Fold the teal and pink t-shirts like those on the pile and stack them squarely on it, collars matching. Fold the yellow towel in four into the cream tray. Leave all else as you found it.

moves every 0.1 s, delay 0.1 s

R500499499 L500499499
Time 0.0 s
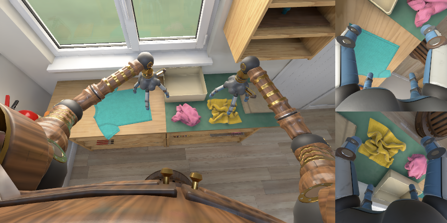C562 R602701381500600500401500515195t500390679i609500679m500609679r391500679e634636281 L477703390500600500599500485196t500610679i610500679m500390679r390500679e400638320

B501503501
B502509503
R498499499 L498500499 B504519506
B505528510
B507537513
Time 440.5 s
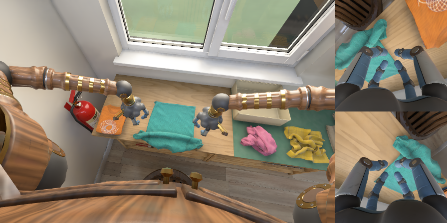C562 R558709334493600501403493523034t500473679i527500679m500527679r473500678e649589303 L458710350507600498400507499034t500527679i527500679m500473679r473500678e366588326

Lt500501500m500499500r500500501
Lt500512504i517500505m500488504r484500506
Lt500538508i556500507m500461508r452500508
Lt500558505i595500491m500436504r406500492
Lt500562497i591500477m500435496r405500476
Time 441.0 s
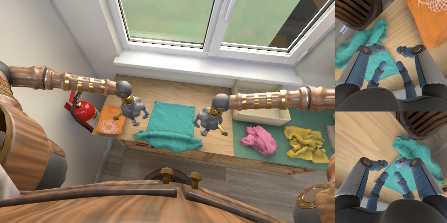C562 R558710334493600501403493523034t500473679i527500679m500527679r473500678e649589303 L458710350507600499400507498066t500543684i548500685m500458684r454500685e366588326

Lt500544492i557500477m500454492r435500473
Li522500487
Lt500508497i513500490r487500490
Lt500503499r494500495
Lt500501500i507500494
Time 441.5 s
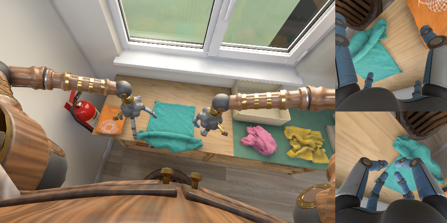C562 R558710334493600501403493523034t500473679i527500679m500527679r473500678e649589303 L458710350507600499400507498196t500609679i642500661m500391679r355500659e366588326

Rt500496502i506500503m500504502r494500503
Rt500476507i525500507m500524507r467500508
Rt500453507i570500504m500553507r423500502
Rt500436500i597500486m500565501r404500485
Rt500448495i586500473m500558493r417500471
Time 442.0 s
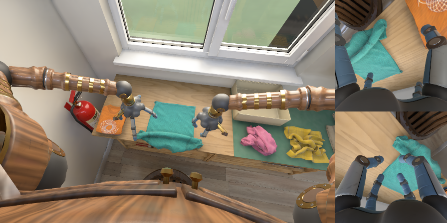C562 R558710334493600501403493523085t500447686i557500687m500551686r438500687e649589303 L458710350507600499400507498196t500610679i646500657m500390679r354500658e366588326

Rt500466493i550500474
Rt500484495i521500485
Ri509500493r494500494
Rr498500498
Rt500507500m500498499 L501500499t500497500m500503500
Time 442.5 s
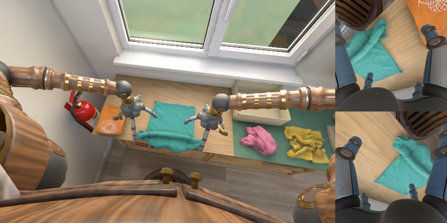C562 R558710334493600501403493523195t500390679i646500658m500609679r355500659e649589303 L458710350507600499400507498196t500610679i646500657m500390679r354500658e366588326

R500499502t500514500m500492499 L502499502t500491500m500508500
R499499506t500513500m500489500 L504498505t500488500m500511500
R499499509t500508500m500488500 L506498508501501501500t500490499m500510499
R499498511500499499500t500505500m500488500 L507498510501502501500t500493499m500510499
R499497514t500504500m500488500e491494512 L508498512500502500500t500495500m500511500
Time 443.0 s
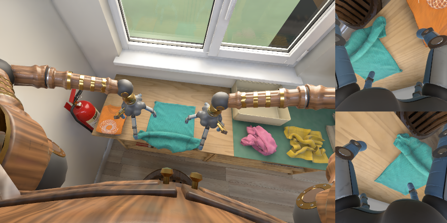C562 R558709337493600501403493523170t500406679i645500659m500595679r354500658e648589306 L460709353506600499400506500173t500596679i646500657m500404679r354500658e369588329

R498498516t500505500m500488500 L508498513500502500500t500495500m500512500
R497498515500499500500t500506500m500488500 L509498513500502501500t500493500m500512500
R498497515t500507500m500488500 L509497513t500492500m500512500
R499497515500499499500t500508500m500488500 L509497514501501501500t500492500m500512500
R499497516t500508500m500488500 L508497514501502501500t500492500m500512500e513498512
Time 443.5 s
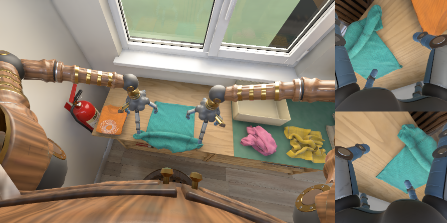C562 R557708346494600500402494521141t500415679i645500659m500576679r354500658e644587310 L465709361505600498400505503144t500586679i646500657m500422679r354500658e375587334

R498497516t500508500m500488500 L509497514t500492500m500512500e514496513
R498498516t500508500m500488500 L509497513501502500500t500492500m500512500
R498498515501499499500t500508500m500488500 L509497513t500492500m500512500
R499497515t500509500m500488500 L508497513500501501500t500492500m500512500
R498497516500499499500t500511500m500488500 L508497514500502501500t500489500m500512500
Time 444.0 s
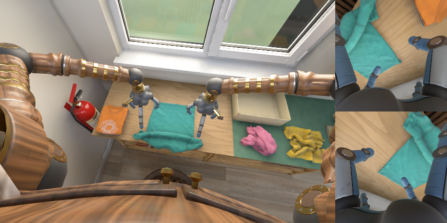C562 R555707355496600500402496520110t500429679i645500659m500558679r354500658e639586314 L469707369504600499400504506113t500572679i646500657m500440679r354500658e381586340

R498498516t500512500m500488500e489496511 L509497514t500488500m500512500
R498498515t500512500m500488500e489497510 L509498514501501501500t500488500m500512500
R498497515t500512500m500488500 L509498513501502501500t500488500m500512500
R498497515500499499500t500513500m500488500 L509497513t500488500m500513500
R499498516t500513500m500487500 L509497513500502500500t500488500m500513500
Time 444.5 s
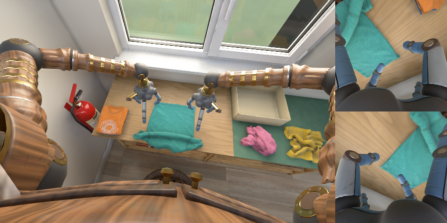C562 R554707365496600500402497519072t500448679i645500659m500540679r354500658e634585319 L474707377503600499400503509075t500553679i646500657m500459679r354500658e388586344

R498498515t500513500m500487500 L509497513501502501500t500488500m500513500
R498498515501500499500t500513500m500494500 L509497513501501501500t500488500m500506499
R498497516501499499500t500513500m500495500 L509497514500501501500t500488500m500506499
R498497516t500512500 L509497514500502501500t500488500m500504500e516499509
R498497515t500505497i500501500m500488495r502500502 L509498513501502500500t500494500m500501500e516499509
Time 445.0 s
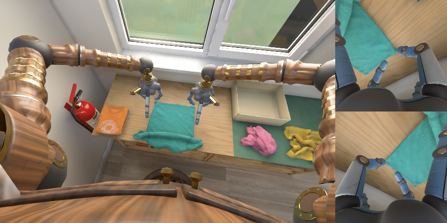C562 R553706374498600500402498517038t500469679i645500659m500527680r354500658e630585322 L479706386501600499401501512042t500534679i646500657m500473679r354500658e395586348

R499497515500499499500t500502499i501500499m500499499r500500499 L509497513501502500500t500494497i497500502m500511495r503500502
R498497514t500502500r500500499 L508497512t500498500i500500501m500501500r500499500
R498498512r499500499e488500508 L507497511501501501500t500497499m500503499r499500500
R499498510i502500498m500502501 L506498508t500489495i497500503m500514493r504500503
R499498507 L504498506501501500500t500500501i501500500m500497501r500501500
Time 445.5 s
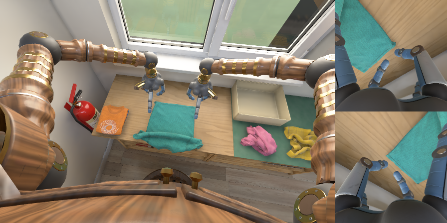C562 R552705382499600499401499516030t500475678i644500659m500524678r354500657e625584325 L483705393500600500401500515028t500526677i645500658m500479677r354500657e401585351

R500499503501500499500 L502499502500501500500t500500501i500499500m500501500r499500499
Ri503500497 Lt500494497i495500504m500509495r499500499
L500499499t500501500i501500499m500497501r496500496
Lt500503502m500491504
Lt500505504r495500496
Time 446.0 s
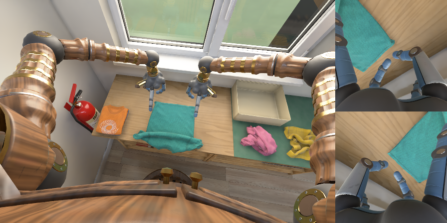C562 R552704384500600500401500516030t500475678i644500660m500525679r354500658e624584326 L484704394500600500401500516018t500521676i643500660m500484675r359500662e401585351

R500504498e498507501 L500503499t500502502r495500496e503506501
R500511498e498514501 L500511499r496500496e503513501
R500518499e498521501 L501518498e503520501
R501523500e497526501 L501523499r498500498e504525501
R500527499e496529500 L500527499r497500497e504528500
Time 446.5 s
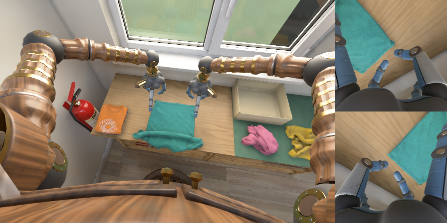C562 R552705384500600500401500516030t500475678i644500660m500525679r354500658e624584326 L484705394500600500401500516030t500525679i645500658m500476678r357500660e402585352

R500522498e497524501 L500522499e503524500
R500518499e498521501 L500518499r495500496e503522501
R501519499e498523501 L500519498e503523501
R501520498e498524501 L500520498r497500497e503524501
R500519499e498523501 L500519499e503523501
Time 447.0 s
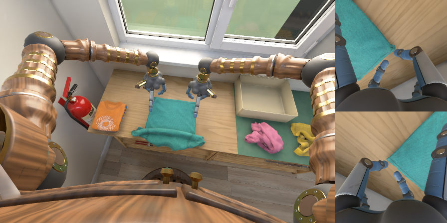C562 R552706384500600500401500516030t500475678i644500660m500525679r354500658e624585326 L484706394500600500401500516030t500525679i645500658m500476678r354500658e402586352

R500515499e498520501 L500515500e502520501
R500508499e499513501 L500508499e502513501
Re498506501
hold
hold
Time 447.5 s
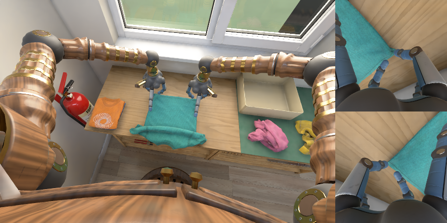C562 R552704384500600500401500516030t500475678i644500660m500525679r354500658e624584326 L484704394500600500401500516030t500525679i645500658m500476678r354500657e401585351

hold
hold
R500503499 L500502499
R499506498 L500505499
R499509497 L499509499
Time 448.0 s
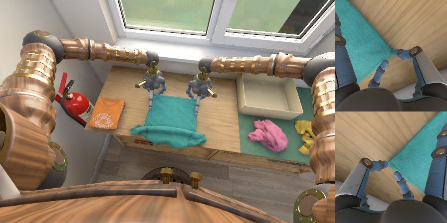C562 R552705384500600500401500516030t500475678i644500660m500525679r354500658e624586326 L484705394500600500401500516030t500525679i645500658m500476678r354500657e402586351

R499511497 L499511499
R499512498 L499512498
R500512499 L500512498501500500500
R500509499e494506502 L500510499
R500506499 L500506499
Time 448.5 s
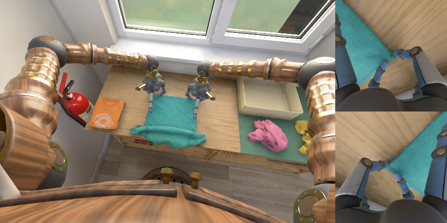C562 R551711383500600500401500516030t500475678i644500660m500525679r354500658e622589326 L483711394500600500401500516030t500525679i645500658m500476678r354500657e402590351

L500502499
Lm500499501
hold
hold
R500502499t500504500i502500498m500497501 L500501499t500495500m500503501
R499502499 L501502498
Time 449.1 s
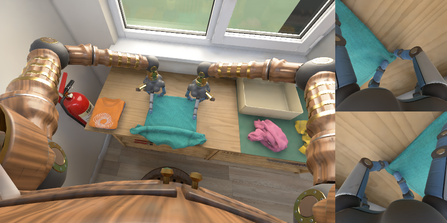C562 R551712384499600500401499516029t500475678i644500660m500524678r354500658e622590326 L484712394500600500401500516029t500525679i645500658m500476678r354500657e403591351

R498502499t500504500m500497501 L502502498t500495500m500504501
R499502499t500504500m500497501 L503502498t500495500m500504501
R499502499t500504500m500497501 Lt500495500m500504501
R499502499t500504500m500497501 L502502498t500495500m500504501
R498502499t500504500m500497501 L502502498t500495500m500504501
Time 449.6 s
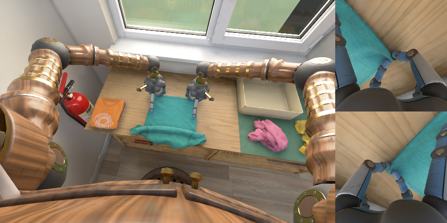C562 R550713384499600500401499516014t500482679i642500661m500516678r354500658e621590327 L485712394501600500401500516012t500516679i645500658m500485678r354500657e404591352

R498502499t500504500m500497501 L502502498t500495500m500504501
R498502499t500504500m500497501 L502502498t500495500m500504501
Rt500504500m500497501 L502502498t500494500m500504501
R499502499t500504500m500497501 Lt500494499m500499500
Rt500505500m500502501 L502503498t500493496m500507496r501500501
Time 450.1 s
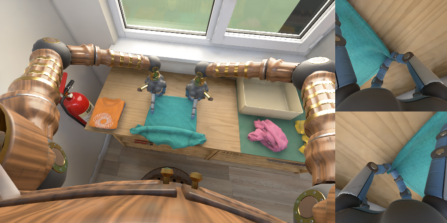C562 R549712384500600500401500516003t500488679i642500661m500510678r354500658e620590328 L486712394500600501401500516001t500511680i645500658m500490679r354500657e404591352

Rt500506500 Lt500483489i495500504m500522486r506500505
Rt500506497m499494497 Lt500475482i492500506m500535475r507500506
Rt500514490i500500499m499478487r506500505 Lt500471480i492500506m500538471r508500506
Rt500523483i496500503m499466476r508500506 Li492500506r508500506
Rt500527481i494500505m499463472r508500506 Li492500506r508500506
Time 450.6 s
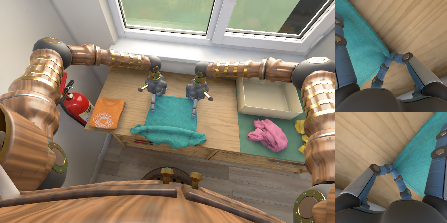C562 R549712385500600500401500516000t500490679i640500663m501509678r357500660e620590328 L486712394500600501401500516000t500510680i638500664m500491679r362500664e405591352

Rt500527481i494500504r508500506 Li492500505r508500505
Ri496500503r508500505 Li492500505r508500505
Ri496500502r508500505 Li492500505r508500505
R500502498i495500503r508500505 L500502499i492500505r508500505
R499498498r507500504 L500499499i491500504r509500505e505498503
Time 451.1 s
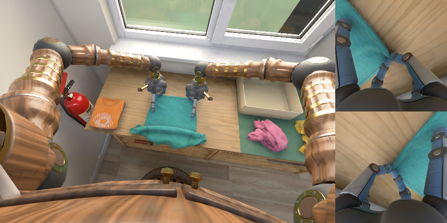C562 R549712385500600500401500516000t500490679i631500669m501508678r369500668e620590328 L486712394500600501401500516000t500510680i627500671m500491679r373500671e405591352

R499494499i493500504r507500504 L500494499i492500504r507500504
R500489500r507500504 L500489500r505500502
R500485501i494500503r506500503 L499485501r503500501
R501484502i496500502r506500503e499491503 L499484503r502500501
R501485504i496500502r505500503 L499484505
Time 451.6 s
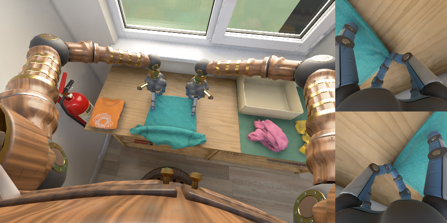C562 R548707385500600500401500516000t500489679i622500675m501508678r380500675e621586328 L486707395500600500401500516000t500510680i616500677m500491679r383500677e403587352

R502485508i496500502 L499485509i499500500r501500500
R502485511 L499486512
R502488513 L499488514
R503492514i498500500 L500490515
R503496515 L501495515e512500505
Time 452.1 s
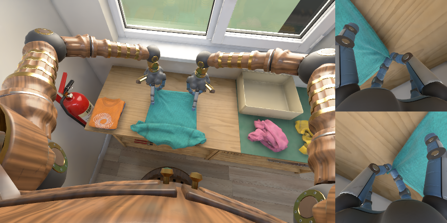C562 R549701390500600500401500516000t500489679i618500677m501508678r384500677e620583329 L485701400500600500401500516000t500510680i615500677m500491679r385500677e404584353

R502500515i499500500 L502500516e514502505
R502504516 L502504516e516508505
R503507516 L502507516e516510504
R502508514 L503508514
R502509511 L502508511
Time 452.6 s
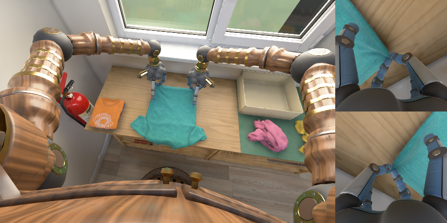C562 R550702400500600499401500516000t500489679i616500677m501508678r384500677e614586331 L486702411500600500401500516000t500510680i615500677m500491679r385500677e410586355

R502511508 L502510508
R501511505e488509503 L502512505
R501510503e489507503 L501511503
R501508502 L500508502
R500504500 L500504500
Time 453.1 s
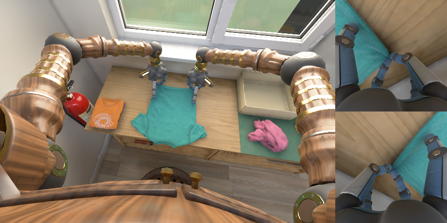C562 R551708404500600500401500516000t500489679i616500677m501508678r384500677e611590332 L487708414500600500401500516000t500510680i615500677m500491679r385500677e414590355

R500501499
hold
hold
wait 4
L500500499
L500501499t500480486i507500497m500528479r493500497
